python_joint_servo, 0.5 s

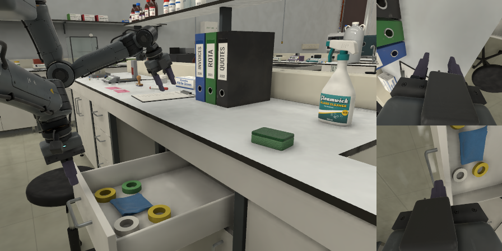R joints 10 47 -81 120 -25 -69 2, 157 -136 167, 14 4 -99, 96 26 14, 0. L joints 7 2 0 110 -33 -97 -42, 515 231 363, 37 10 -92, -89 -24 -39, 49. Torso joints 556. Base. Camera 265 -859 505, 29 92 -28, 95 -30 -2
right.servo_j([0.168, 0.821, -1.413, 2.089, -0.433, -1.209, 0.043])
right.gripper.move(0.000)
left.servo_j([0.129, 0.035, -0.005, 1.926, -0.579, -1.692, -0.741])
left.gripper.move(0.049)
torso.move(0.556)
base.move(0.000, 0.000, 0.000)

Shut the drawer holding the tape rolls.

right.servo_j([0.264, 0.795, -1.646, 1.911, -0.132, -1.065, -0.090])
left.servo_j([0.129, 0.035, -0.006, 1.926, -0.579, -1.692, -0.740])
